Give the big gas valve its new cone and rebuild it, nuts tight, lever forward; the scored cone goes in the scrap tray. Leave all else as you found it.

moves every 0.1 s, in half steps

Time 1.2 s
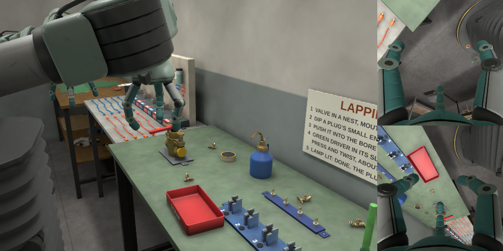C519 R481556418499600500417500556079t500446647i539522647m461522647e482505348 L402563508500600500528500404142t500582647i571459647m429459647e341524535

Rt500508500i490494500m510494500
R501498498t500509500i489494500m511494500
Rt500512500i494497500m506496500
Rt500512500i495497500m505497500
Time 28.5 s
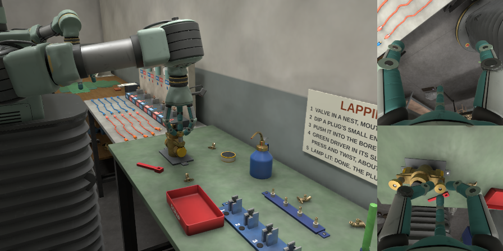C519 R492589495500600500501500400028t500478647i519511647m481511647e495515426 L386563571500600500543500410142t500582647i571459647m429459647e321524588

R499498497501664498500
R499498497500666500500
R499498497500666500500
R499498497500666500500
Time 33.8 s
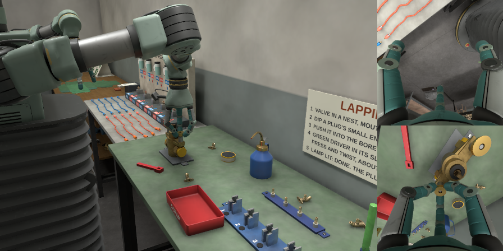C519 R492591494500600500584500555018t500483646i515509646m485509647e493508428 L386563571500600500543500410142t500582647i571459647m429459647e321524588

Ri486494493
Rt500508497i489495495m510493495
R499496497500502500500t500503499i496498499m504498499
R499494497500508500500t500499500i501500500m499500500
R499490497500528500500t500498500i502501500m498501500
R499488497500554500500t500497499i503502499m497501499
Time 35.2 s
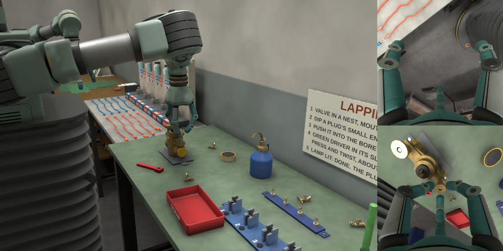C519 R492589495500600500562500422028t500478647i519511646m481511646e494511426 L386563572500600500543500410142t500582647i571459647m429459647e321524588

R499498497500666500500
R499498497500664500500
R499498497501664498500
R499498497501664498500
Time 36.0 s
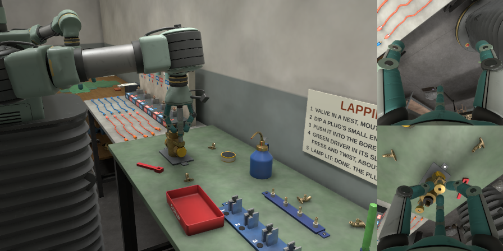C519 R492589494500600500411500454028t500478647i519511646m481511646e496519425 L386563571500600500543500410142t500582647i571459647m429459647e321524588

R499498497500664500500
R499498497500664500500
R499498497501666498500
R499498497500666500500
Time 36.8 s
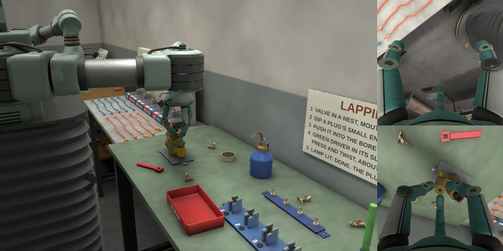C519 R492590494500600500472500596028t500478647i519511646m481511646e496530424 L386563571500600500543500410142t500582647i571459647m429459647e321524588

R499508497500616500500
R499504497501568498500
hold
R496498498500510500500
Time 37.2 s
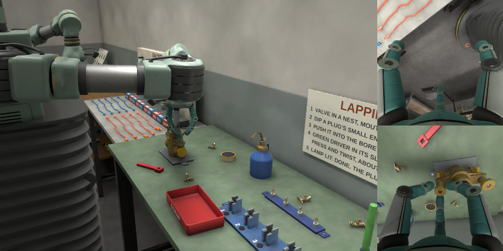C519 R492591494500600500521500598028t500478647i519511646m481511646e496534424 L386563571500600500543500410142t500582647i571459647m429459647e321524588

hold
hold
Rt500504500i497498500m503498500
R499498497500494500500t500505500i496498500m504498500
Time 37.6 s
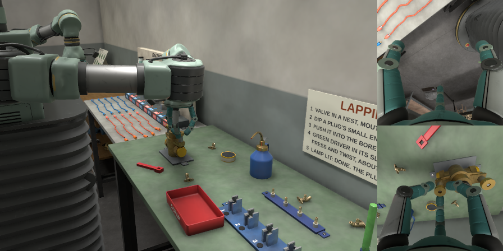C519 R491591494500600499523501597027t500478647i519511646m481511646e496534424 L386563571500600500543500410142t500582647i571459647m429459647e321524588

R499498497500478500500t500505500m504498500
R499498497500454500500i496498500m499500500
R499498497500416500500t500499500i496498500
R499498497500380500500t500504498i497498498m505498498
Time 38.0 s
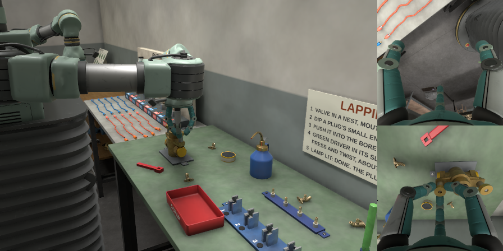C519 R491591494500600499503501600022t500482647i515509647m482510647e496533424 L386563571500600500543500410142t500582647i571459647m429459647e321524588

R501498498502354501500t500509496i492494495m513493494
R501498498502342501500t500513494i487492492m516491492
R501496498502336501500t500514494i486491492m516491492
R499496497500334500500t500515493i484490491m517490491
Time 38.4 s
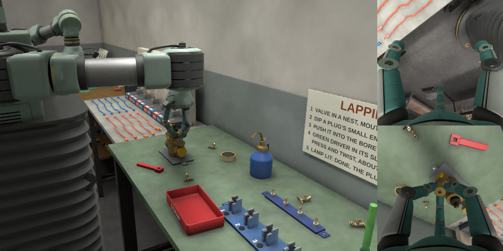C519 R492591494500600500430500572018t500483646i514508646m485509646e496527424 L386563571500600500543500410142t500582647i571459647m429459647e321524588

R499496497500334500500t500516493i483490490m518489490
R498496499500334500500
R498496499500334500500
R498496499500334500500
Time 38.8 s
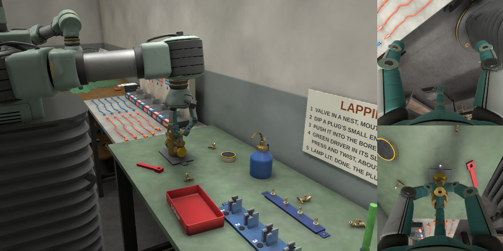C519 R492591494500600500400500491017t500483647i514508646m485509646e496522425 L386563571500600500543500410142t500582647i571459647m429459647e321524588

R498496499500332500500
R496496498500332500500
R496496498500334500500
R497496496500334500500
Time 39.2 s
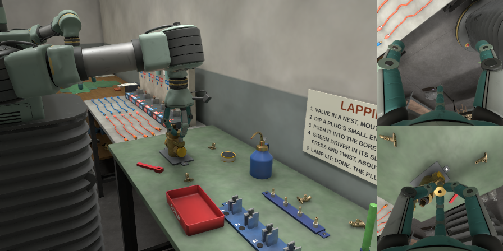C519 R492591495500600500444500417017t500483647i514508646m485509646e495517426 L386563571500600500543500410142t500582647i571459647m429459647e321524588

R497496496499334502500
R497496496499334502500
R499496497499334502500
R499496497500334500500t500516492i483489490m516488490
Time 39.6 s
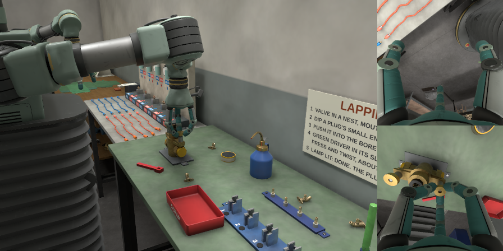C519 R492591495500600500529500404017t500483647i514508646m485509646e495513427 L386563572500600500543500410142t500582647i571459647m429459647e320524588

R497496496500334500500
R497496496500334500500
R497496496500334500500
R499494497499334502500
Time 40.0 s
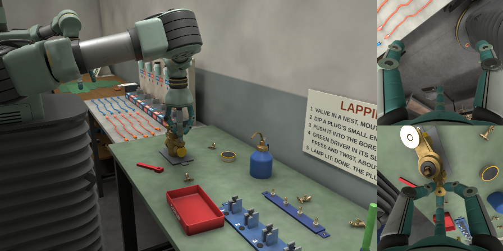C519 R492591495500600500593500462017t500483647i514508646m485508646e494510428 L386563572500600500543500410142t500582647i571459647m429459647e321524588

R499494497499334502500
R499492497499342502500
R499494497500382500500
R499496497500430500500
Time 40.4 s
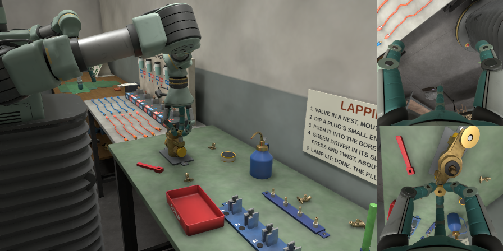C519 R492590495500600499590500543017t500483647i514508646m485508646e493507428 L386563571500600500543500410142t500582647i571459647m429459647e321524588

hold
Rt500513493i486490492m514489492
R499496497t500511495i489492494m511491494
hold
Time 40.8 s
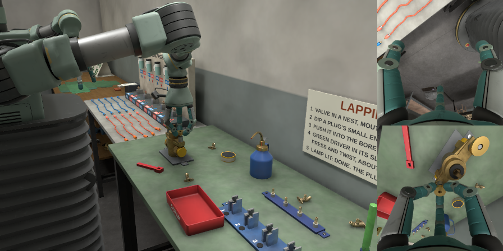C519 R492590495500600499584500555018t500483647i514508646m484508646e493507428 L386563571500600500543500410142t500582647i571459647m429459647e321524588

R499494497
R499482497502502501500
R499468497502510501500
R499446497500542500500
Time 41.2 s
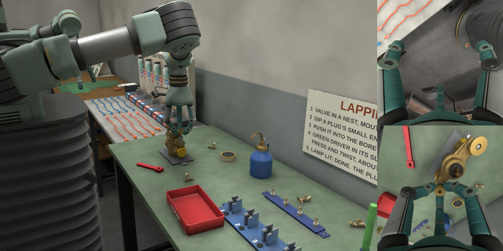C519 R492589495500600500584500554018t500483647i514508646m484508647e493506428 L386563571500600500543500410142t500582647i571459647m429459647e321524588

R500434496500580500500
R507438490500616500500t501512494i489491493m512491493
R516456481501636498500t501514493i487490492m514489491
R529492468500644500500t501515492i485489491m516488490
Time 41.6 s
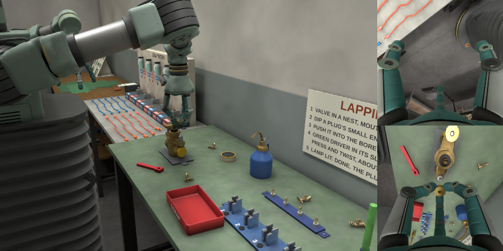C519 R493580494500600500600500506018t500483647i514508646m484508646e492501426 L386563572500600500543500410142t500582647i571459647m429459647e321524588

R539524457500646500500t501516491i484489490m517488489
R547548449500650500500
R551560445500654500500t501516492i485489490
R554564444501656498500
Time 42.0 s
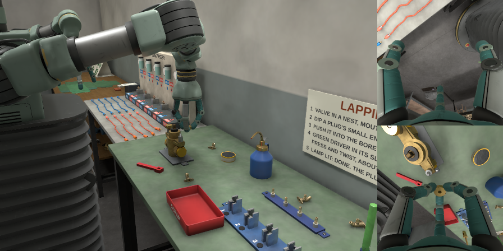C519 R499585487500600500574500433017t500483646i514508646m484508646e495506419 L386563571500600500543500410142t500582647i571459647m429459647e321524588

R552568443501656498500
R548570448501656498500
R542574454500656500500
R529580468500654500500
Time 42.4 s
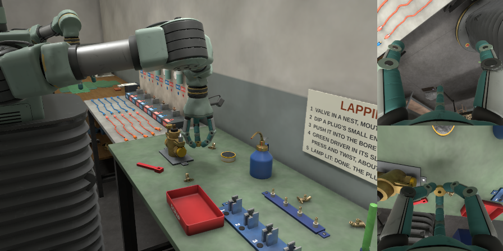C519 R506595480500600500511500401017t500483646i514507646m484508646e497516412 L386563571500600500543500410142t500582647i571459647m429459647e321524588

R517584479500646500500
R506578487500616500500
R501568494501580498500
R500552496501544498500
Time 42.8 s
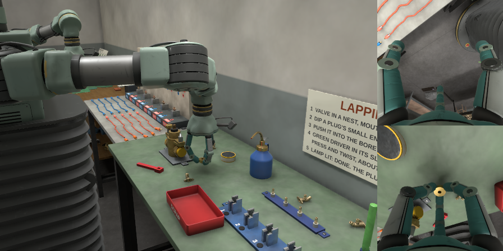C519 R509609476500600500437500422017t500483646i514507646m484508646e498526411 L386563572500600500543500410142t500582647i571459647m429459647e320524588

R499538497t501513494i488490493m514490492
R499522497t501511495i491492495m511492494
Rt501512495
Rt501512494i490492494
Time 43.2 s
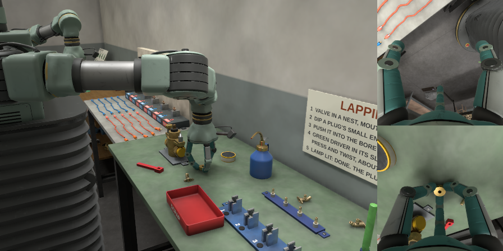C519 R509614476500600500431500428018t500483647i515507646m484508646e498530411 L386563571500600500543500410142t500582647i571459647m429459647e320524588

Rt501512494m511491494
hold
hold
Rt500506497i495496497m506496497
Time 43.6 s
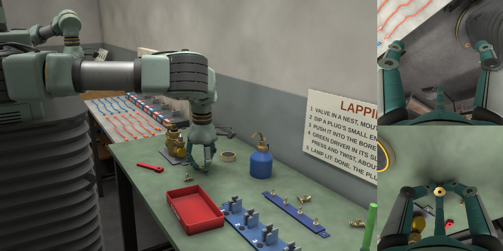C519 R509614476500600500431500428018t500483646i515507646m484508646e498530411 L386563571500600500543500410142t500582647i571459647m429459647e320524588

R498494499t500500501i500500501m501500500
R498482499500502500500t500499500i501501500m499501500
R498466499500508500500t500498500i502501500m498501500
R499438497500532500500t500497499i503502499m497501499
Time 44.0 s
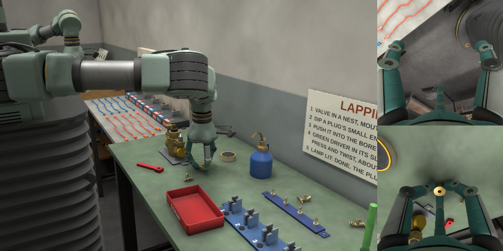C519 R509613477500600500430500428022t500480647i516508646m483509647e498529411 L386563571500600500543500410142t500582647i571459647m429459647e320524588

R498410499500562500500t500495500i504503500m496502500
R492390507500590500500t500496500i504503500
R483382521500608500500t500498500m498502500
R466392543500616500500
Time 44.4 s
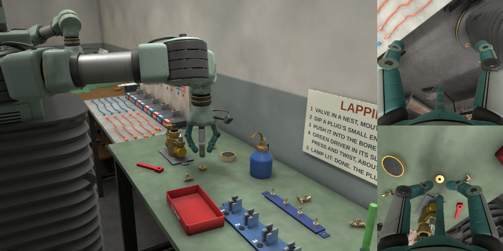C519 R509598478500600500408500461031t500476647i520511646m479511647e498522410 L386563571500600500543500410142t500582647i571459647m429459647e320524588

R450406567500618500500
R432422589500622500500
R420430604500626500500
R414434612500630500500
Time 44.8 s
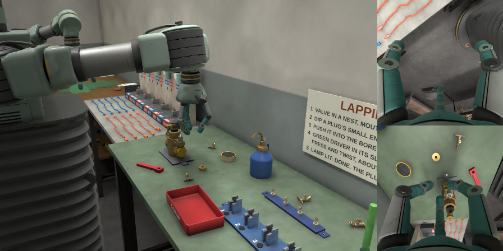C519 R500585490500600500403501524032t500476647i521512646m479512646e496517420 L386563572500600500543500410142t500582647i571459647m429459647e320524588

R412434613502630501500
R416438608502624501500
R423446598502614501500
R436462580500602500500
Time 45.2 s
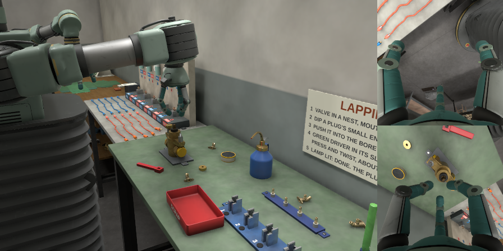C519 R487575508500600500439500579032t500476647i521512646m479512646e492514437 L386563572500600500543500410142t500582647i571459647m429459647e321524588

R452484561500588500500
R470516539500576500500
R484546519502564501500
R493558505502544501500e501560512
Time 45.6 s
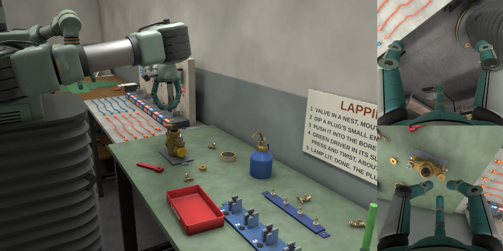C519 R481575516500600499475501597032t500476647i521512646m479512646e489517446 L386563572500600500543500410142t500582647i571459647m429459647e321524589

R496554500
R496536498501510498500
hold
hold
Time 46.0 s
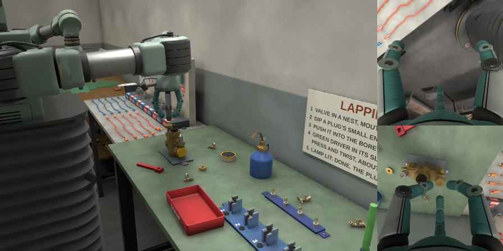C519 R481583516500600500489500599032t500476647i521512646m479512646e489523446 L386563571500600500543500410142t500582647i571459647m429459647e321524588

R499500497
hold
hold
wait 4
R499506497500502500500t500501500m501500500
